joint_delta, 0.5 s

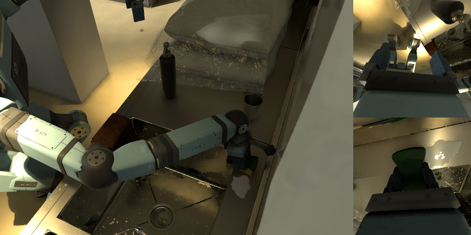R joints 82 50 -87 57 76 -76 54, 762 -592 325, 18 -17 -97, -70 -71 0, 45. L joints 113 7 -91 76 -68 98 -110, 588 -46 622, 0 0 -100, 0 -100 0, 94. Torso joints 173. Camera 400 -1028 1144, 21 63 -75, 93 -35 -4

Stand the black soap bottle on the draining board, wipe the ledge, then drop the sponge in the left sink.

R478487504451498528475497 L499498499497500501499500
